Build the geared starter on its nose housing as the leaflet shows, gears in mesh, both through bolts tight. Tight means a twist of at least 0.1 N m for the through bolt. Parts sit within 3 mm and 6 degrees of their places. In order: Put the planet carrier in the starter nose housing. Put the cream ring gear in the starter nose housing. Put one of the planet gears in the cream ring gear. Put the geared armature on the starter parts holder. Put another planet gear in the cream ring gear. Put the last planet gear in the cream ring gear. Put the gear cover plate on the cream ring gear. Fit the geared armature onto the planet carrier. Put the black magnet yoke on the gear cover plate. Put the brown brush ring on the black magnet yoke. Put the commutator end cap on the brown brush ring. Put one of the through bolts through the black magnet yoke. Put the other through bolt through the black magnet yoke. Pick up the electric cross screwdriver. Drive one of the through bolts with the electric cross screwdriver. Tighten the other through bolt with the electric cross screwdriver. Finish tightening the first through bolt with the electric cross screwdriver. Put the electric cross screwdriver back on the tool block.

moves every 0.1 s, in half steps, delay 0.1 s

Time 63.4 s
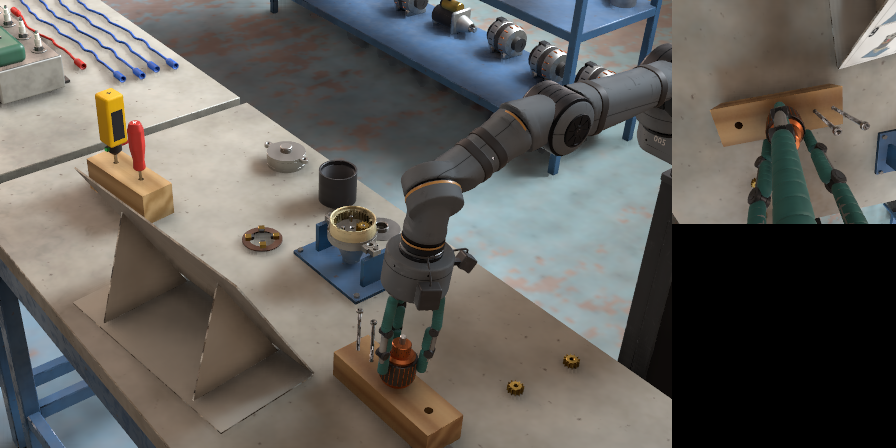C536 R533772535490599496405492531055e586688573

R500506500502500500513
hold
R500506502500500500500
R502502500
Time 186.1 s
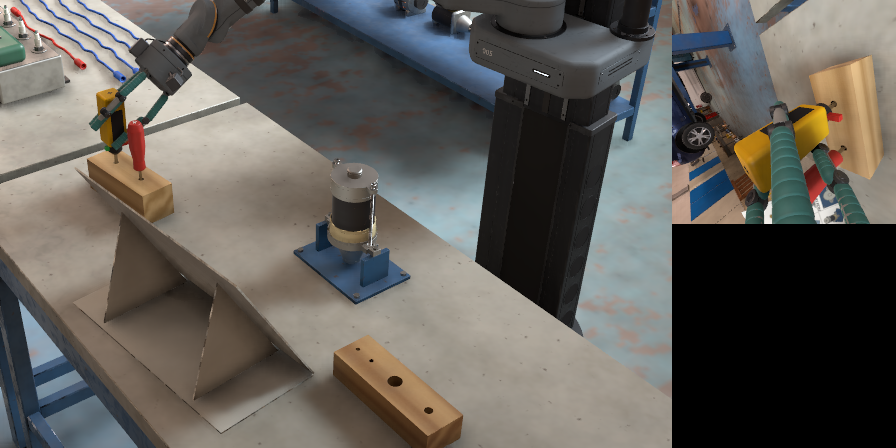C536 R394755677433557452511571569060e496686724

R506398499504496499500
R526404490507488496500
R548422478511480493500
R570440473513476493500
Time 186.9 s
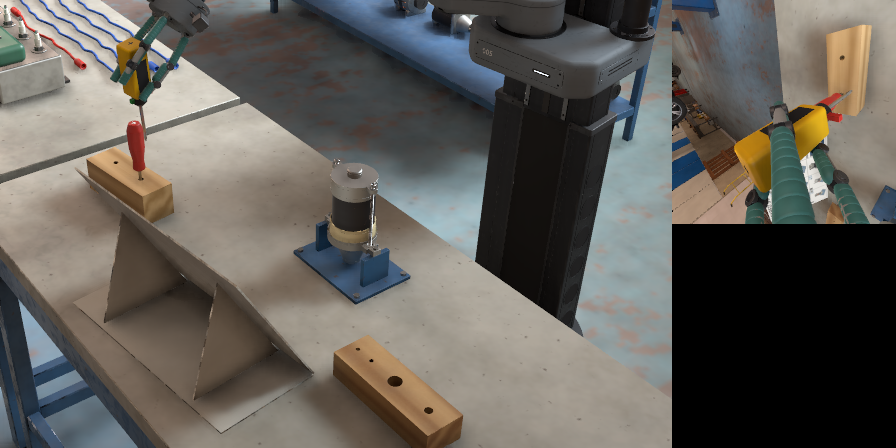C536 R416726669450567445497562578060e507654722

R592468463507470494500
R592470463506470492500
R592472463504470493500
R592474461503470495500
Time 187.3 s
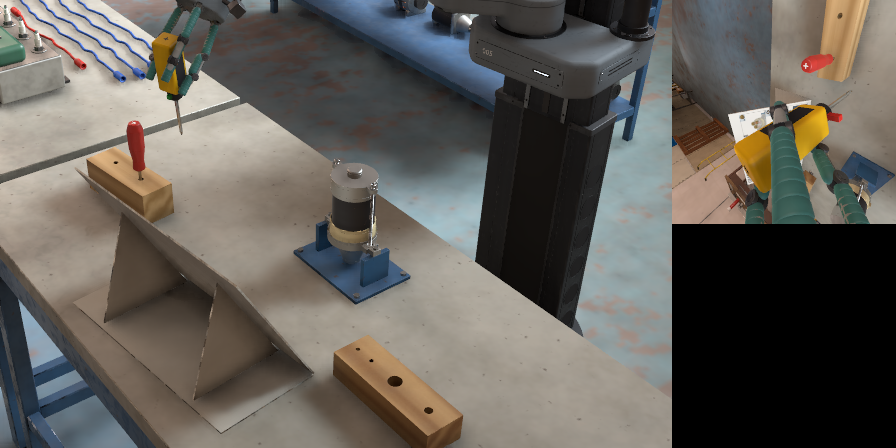C536 R435720661466572439483559579060e515645721

R594472463501470496500
R596472462501470494500
R594472463499470494500
R592474463499470496500
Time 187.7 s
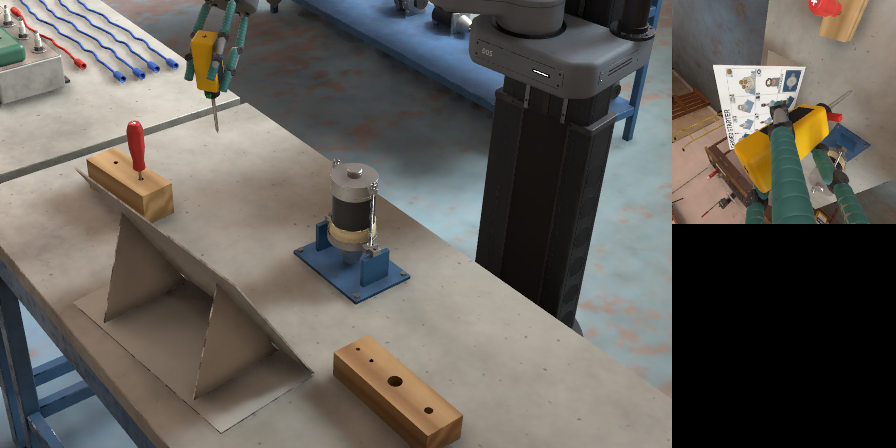C536 R456715653481573434469559574060e522639720

R592474463497470497500
R594474463495470497500
R594474463493470498500
R594474463493470498500
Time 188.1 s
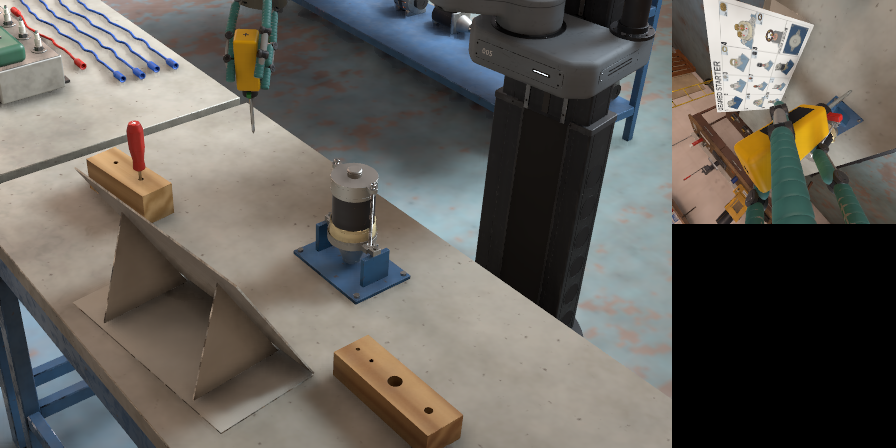C536 R473710646495572431456561566060e527636720

R593476461493470498500
R593478461491472498500
R594478463489472497500
R589482466487472497500
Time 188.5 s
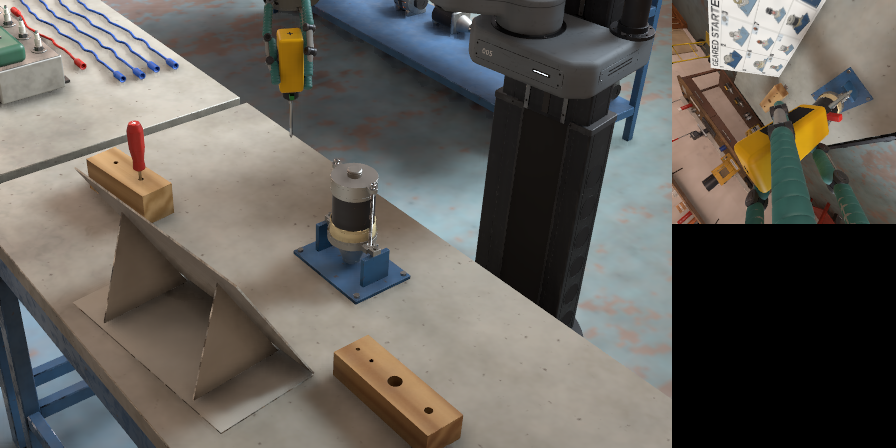C536 R493705637511568427444565552060e532633718

R581488468487472499500
R560496475485474499500
R537504485485478499500
R516506496489486498500
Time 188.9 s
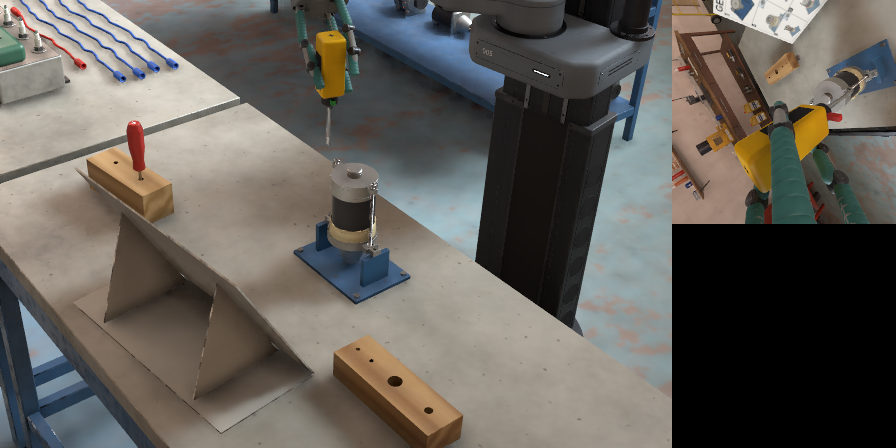C536 R511703630528560425435570531060e533633716

hold
R502498501
hold
hold
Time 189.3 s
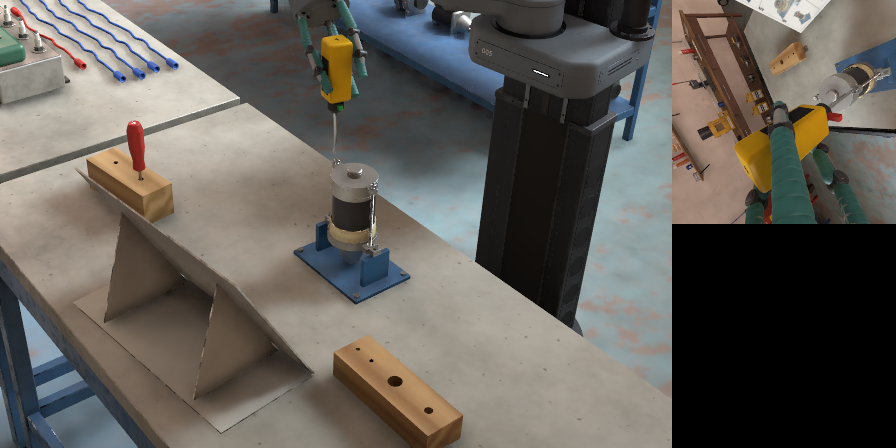C536 R512704630532557424435571526060e532634715

R503506497502500501500
R505514495504500501500
R505516495
R502516500
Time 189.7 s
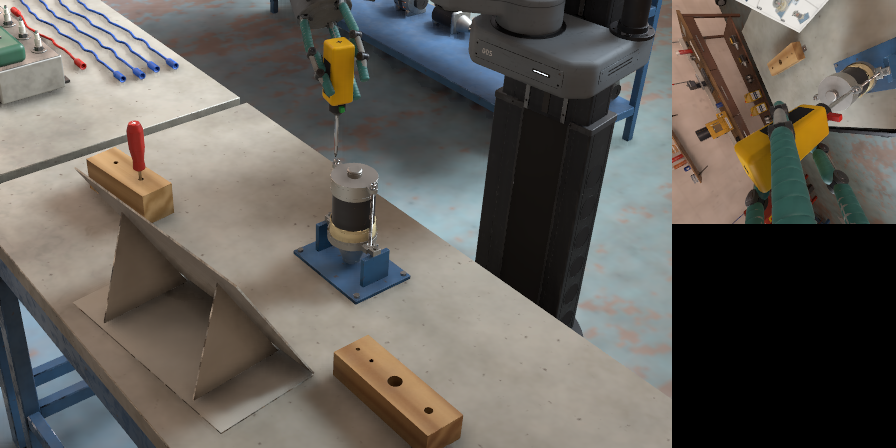C536 R513706629532558425434570527060e532635714

R499512502
R499512502
R498516500
R501518498
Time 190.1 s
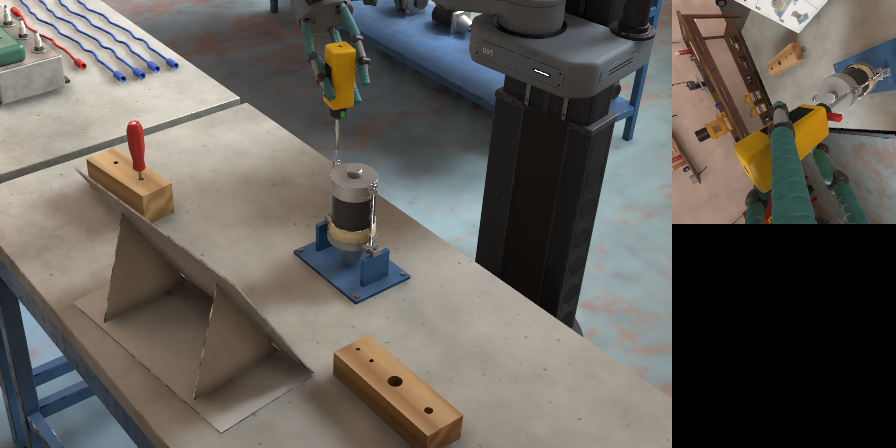C536 R513707629531558425434570527060e532634714

R501518498
R501520496
hold
hold
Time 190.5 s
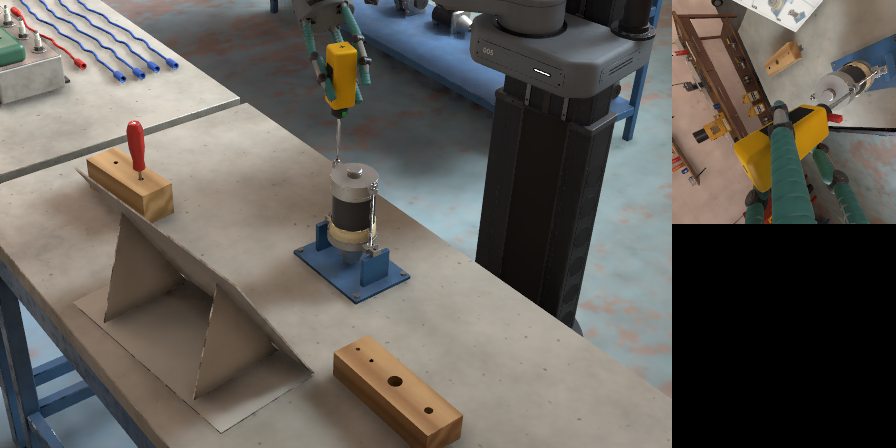C536 R514707629531559425435570528059e532635714

hold
hold
hold
hold
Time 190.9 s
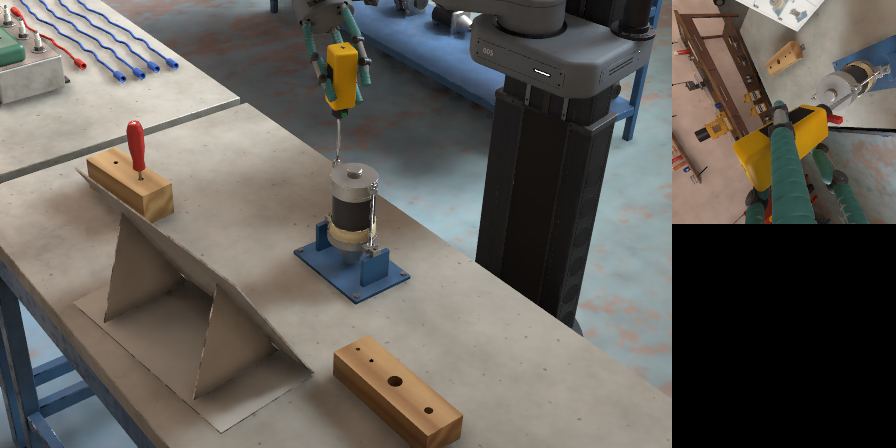C536 R514707629532558425435571527059e532635714

hold
hold
hold
hold
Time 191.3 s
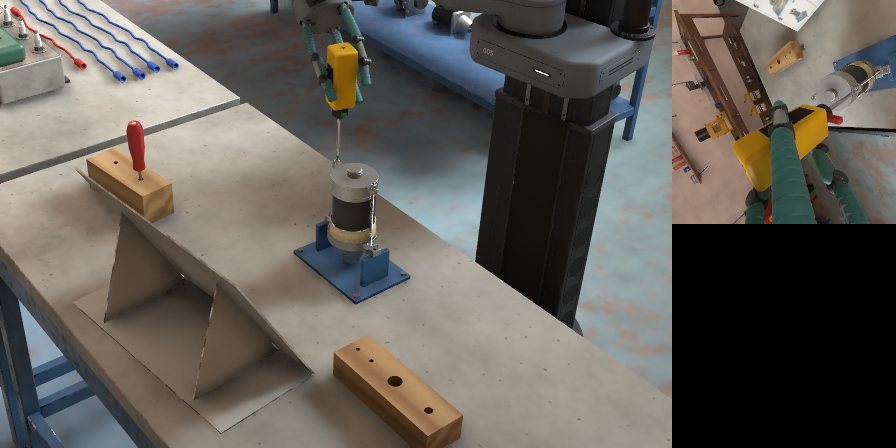C536 R514707629532558425435571527059e532635714

hold
hold
hold
R494516499
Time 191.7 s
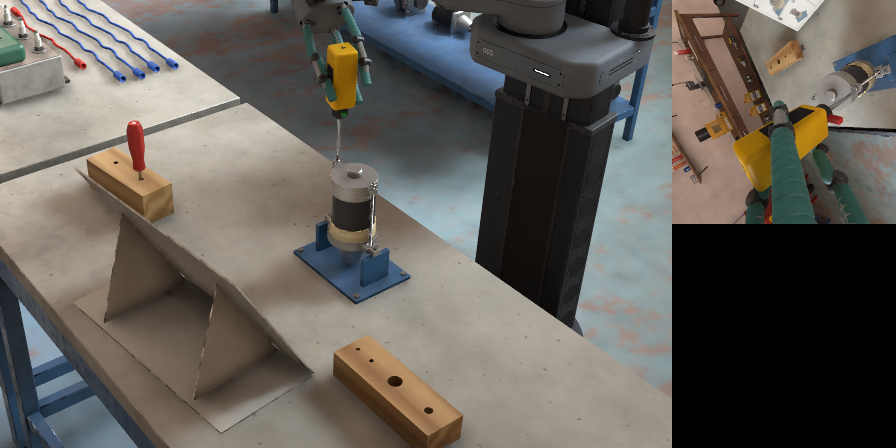C536 R514707629532558425435571527059e532635714

R494506499
R494492499
R496480499
R502470500
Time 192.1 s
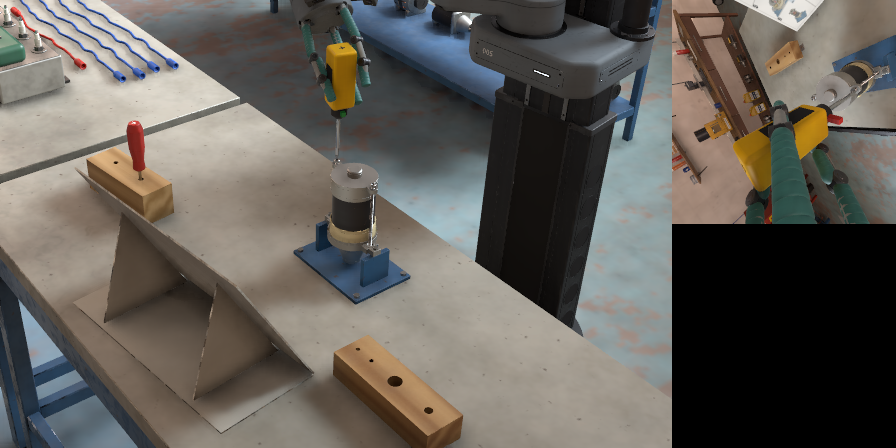C536 R513707629532559425435570528059e532634714

R510472491
R517480477
R534488455
R549492437
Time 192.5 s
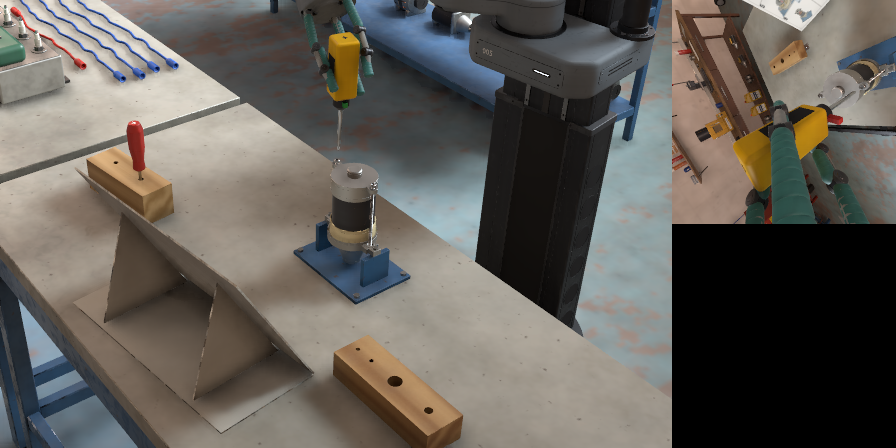C536 R516702626531559425434570528059e535632712

R555498431
R549502439e517504469
R535512457
R517518477
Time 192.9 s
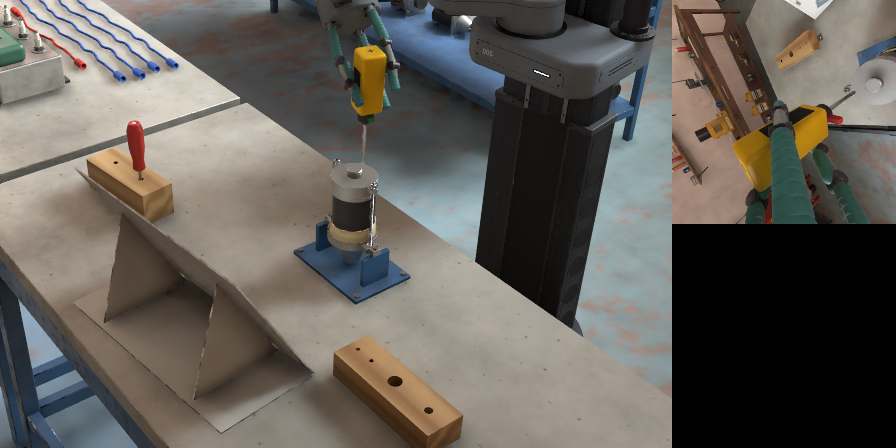C536 R527702611532559426434570528059e540633705

R506512492
hold
hold
hold
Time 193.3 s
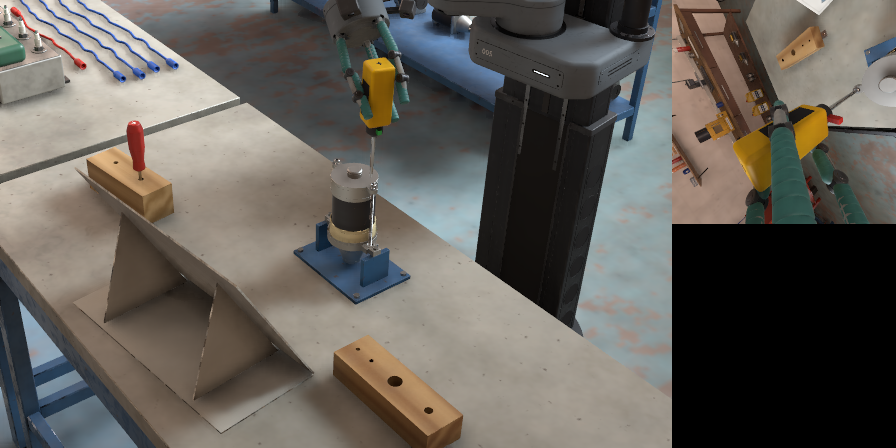C536 R528704609531558425435570527059e539633704

hold
hold
R502508501495500497500
R502514501493500496500
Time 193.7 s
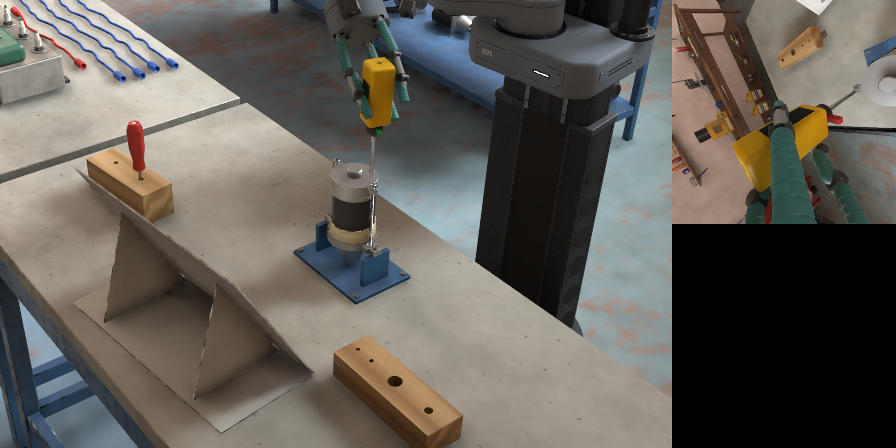C536 R529705609532557425435571526059e539634704

R499516502493500498500
R499514502
R500510502
R502514500
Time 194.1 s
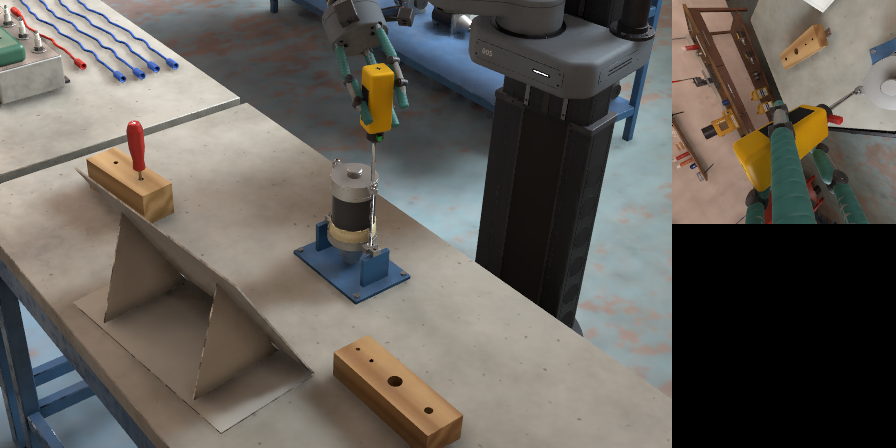C536 R529707610532554422436573524059e537635704

R500516500
R500518498
R501520498
R501522496
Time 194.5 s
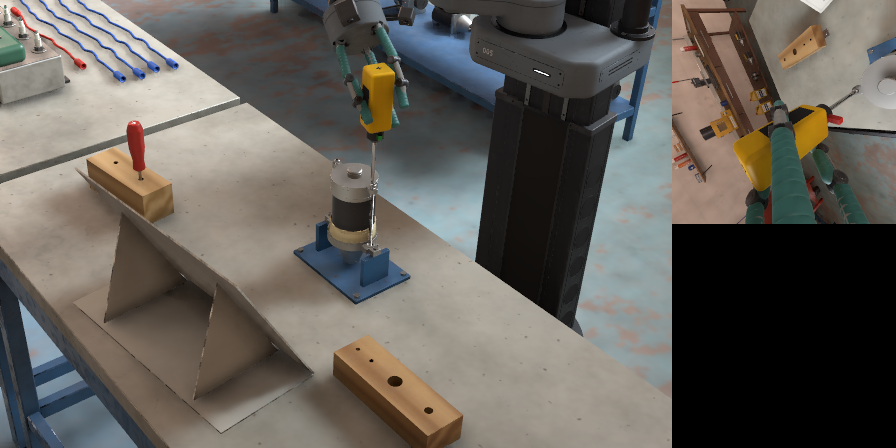C536 R529707610532555423436573525059e538635704

hold
hold
hold
hold
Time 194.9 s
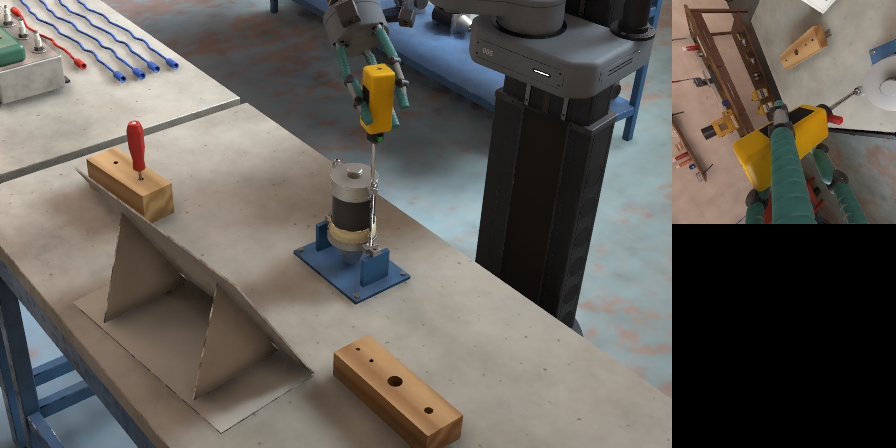C536 R529707610532555423435572525059e538635704

hold
hold
hold
hold
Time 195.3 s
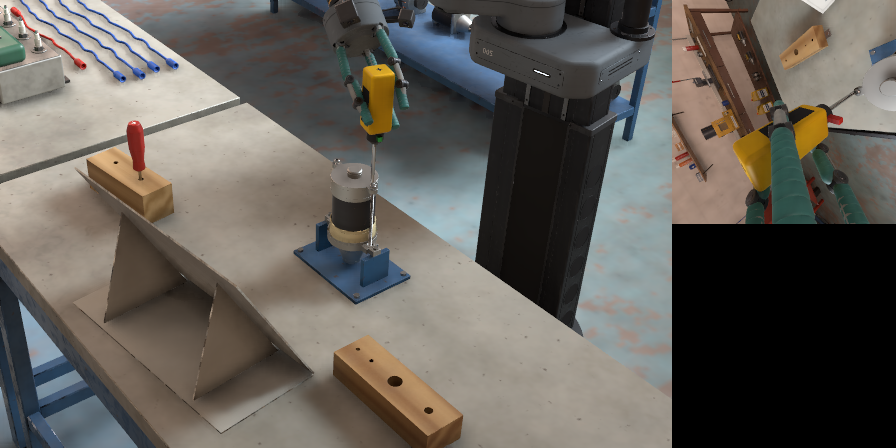C536 R529708610532555423436572525059e537635704

hold
hold
hold
hold
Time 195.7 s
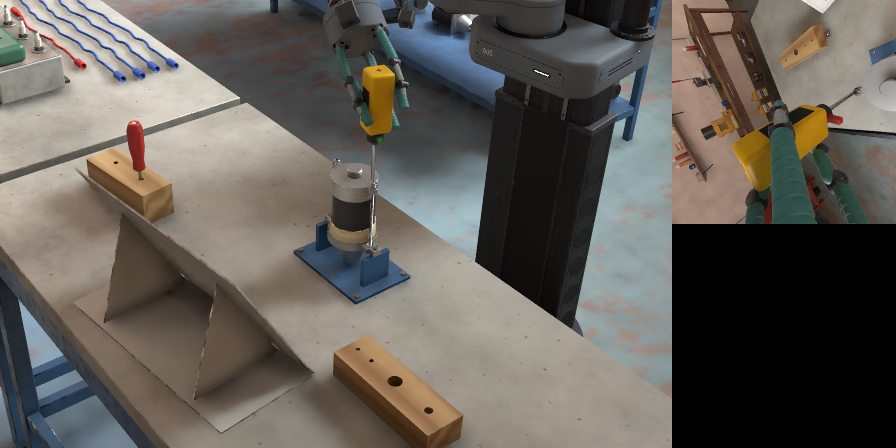C536 R529708610532555423436572525059e537635704

hold
hold
hold
hold
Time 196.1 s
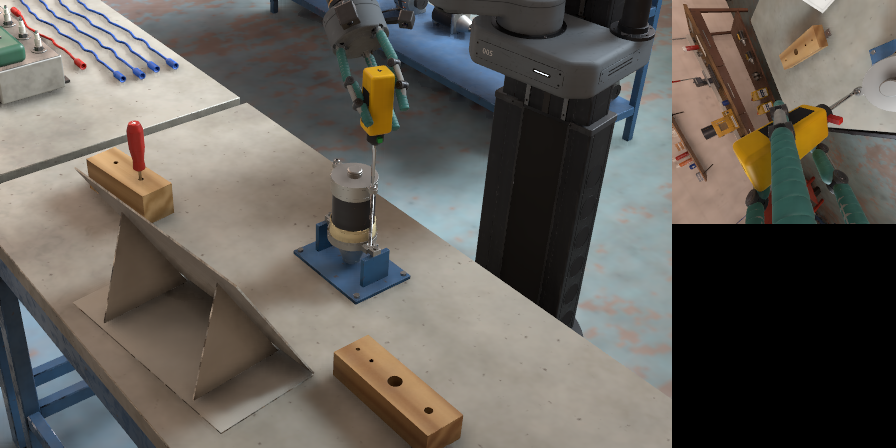C536 R528708610532554423435572524059e537635704

hold
hold
hold
hold
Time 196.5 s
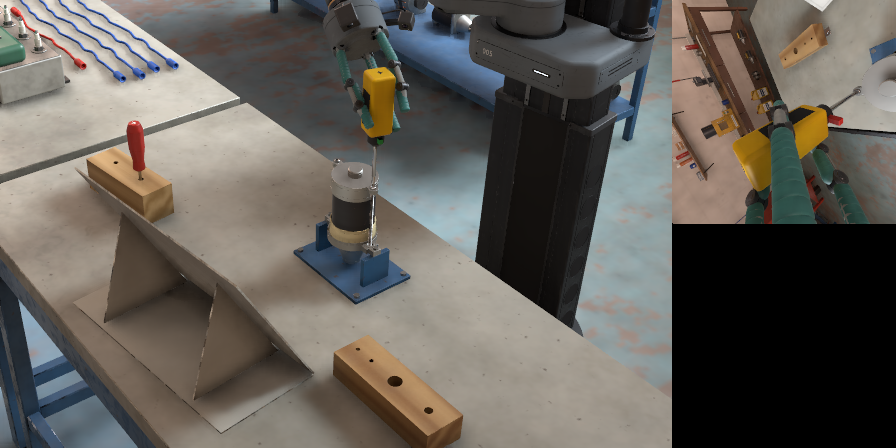C536 R529709610533554423436573524059e537636703

hold
R496508501502500500500
hold
hold
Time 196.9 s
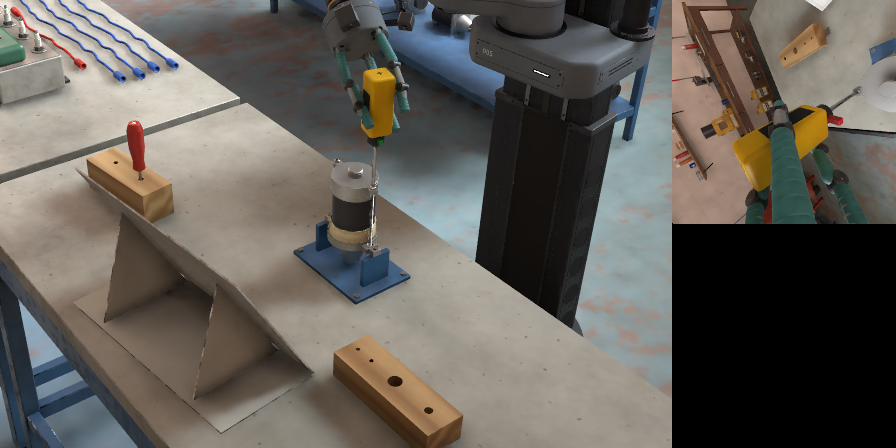C536 R529709609533554423436573523059e537636703

hold
hold
hold
hold
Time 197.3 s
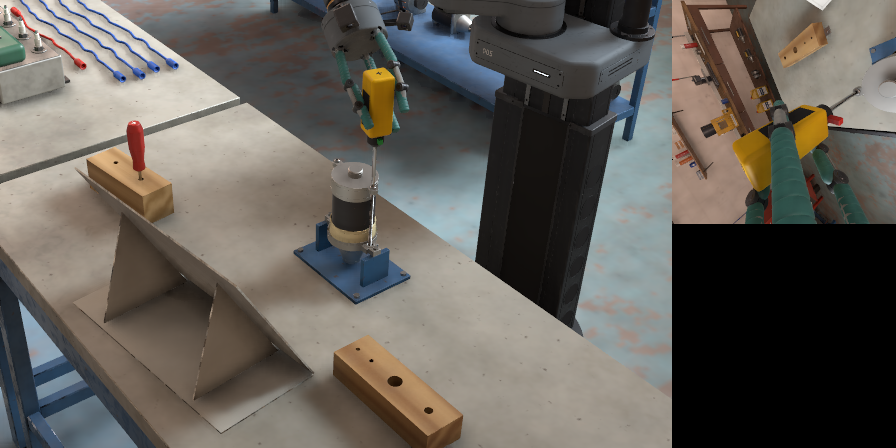C536 R529709610534554423436573523059e536636703

hold
hold
hold
hold
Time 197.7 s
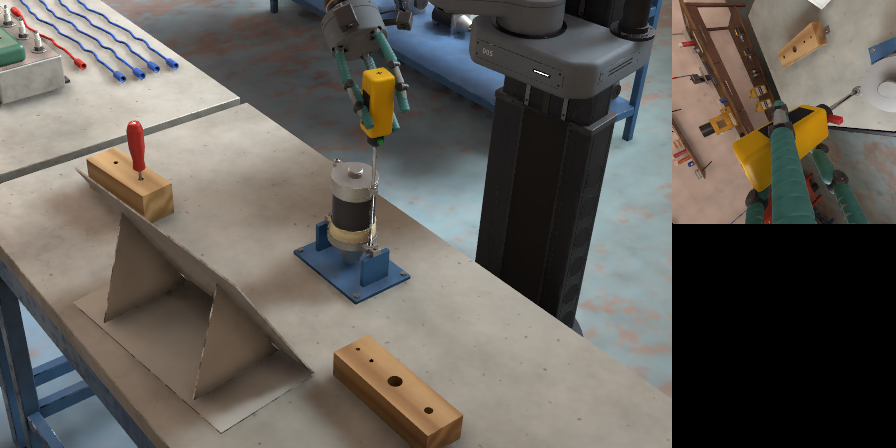C536 R529709610534554423436573523059e536636703

hold
hold
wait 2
R498504500500500500500
R498498500
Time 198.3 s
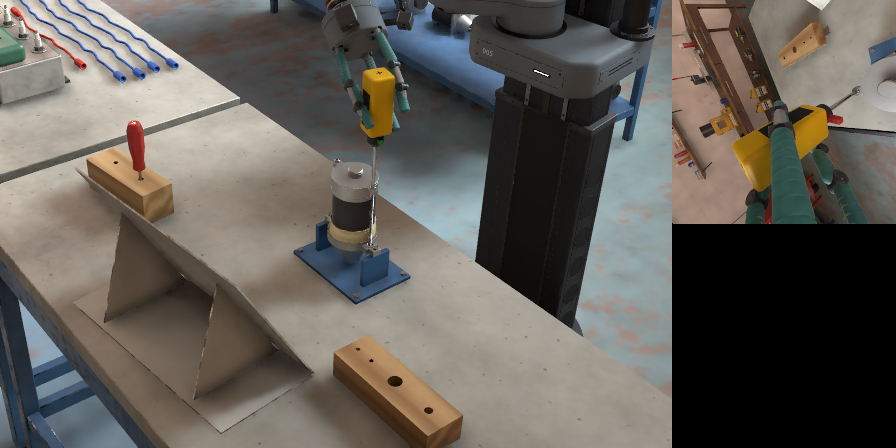C536 R529709610534554423436573523059e536636703

R498486500500498500500
R500472500
R500464502
R501470504
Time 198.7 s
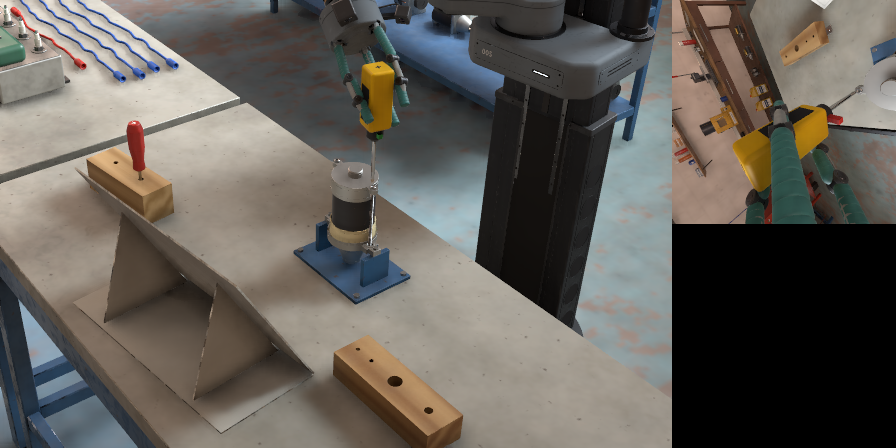C536 R529704610535554424436573523059e537635704

R492476510
R480484521
R461490544500502500500
R450494564
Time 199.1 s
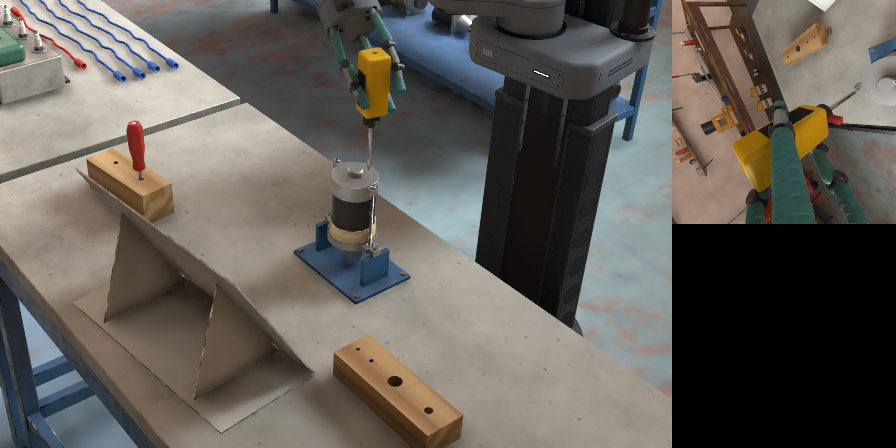C536 R524701615534555424436573523059e537633708

R446502573498502500500
R450510566
R465518543500502500500
R480520521
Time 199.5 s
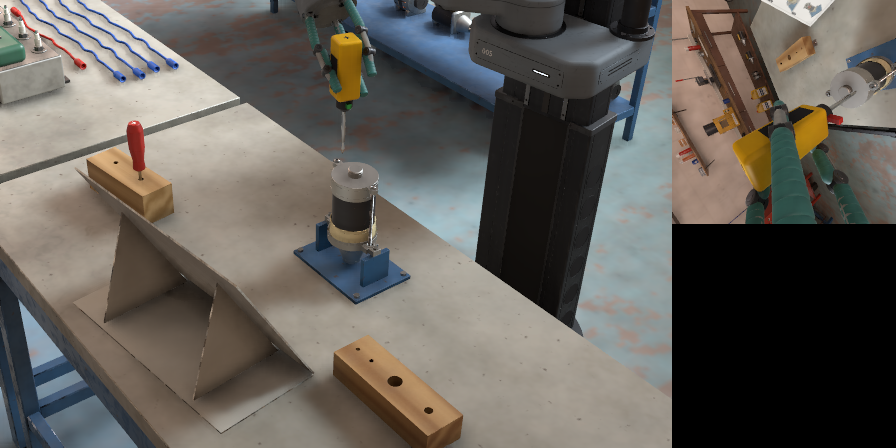C536 R514703628533554422436573523059e532635715

R492514510
hold
hold
hold
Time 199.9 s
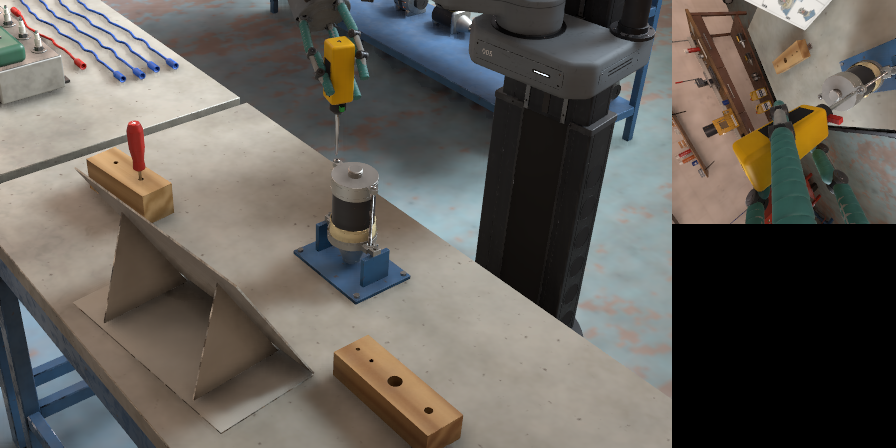C536 R513705630533554423436573524059e531636716

R502506500
R502514500
R502516500
R500512500
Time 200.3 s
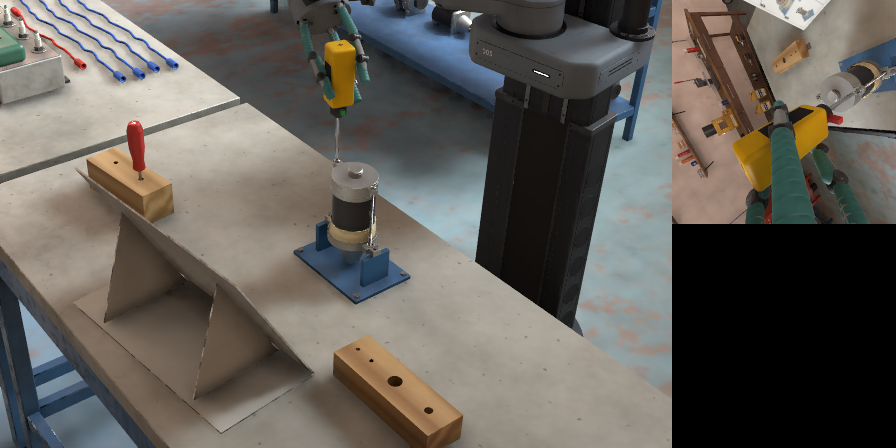C536 R513707629533554422436573524059e530636715

R500510502
R500514502
R498516500
R498518499
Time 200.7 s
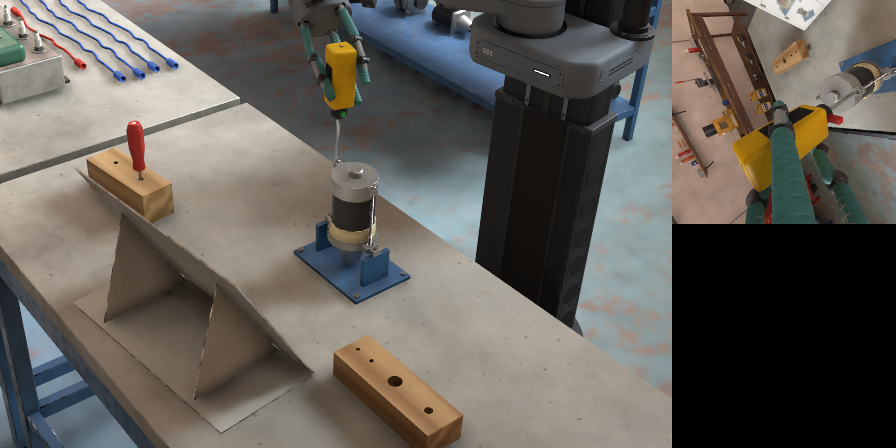C536 R513707629533553422436573523059e530636715

R498520499
R498520500502500500500
hold
hold
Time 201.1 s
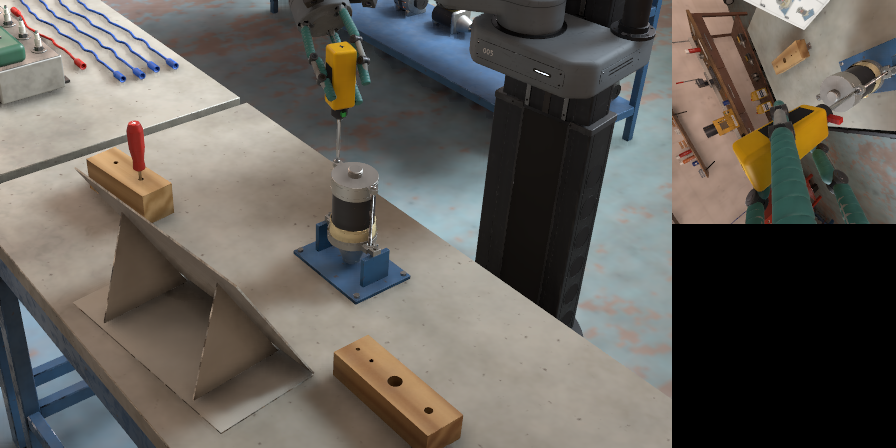C536 R514707629533553422436573523059e530636715

R496522499
hold
hold
hold
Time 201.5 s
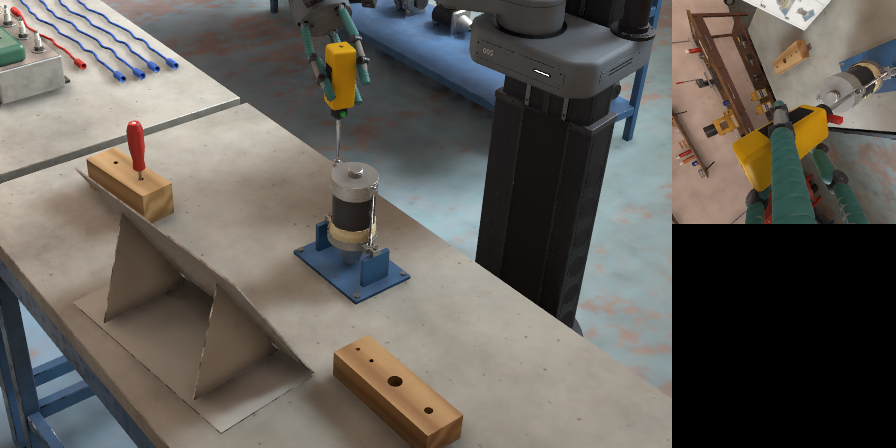C536 R513707629533553422436573523059e530637715

hold
hold
R496524501
hold
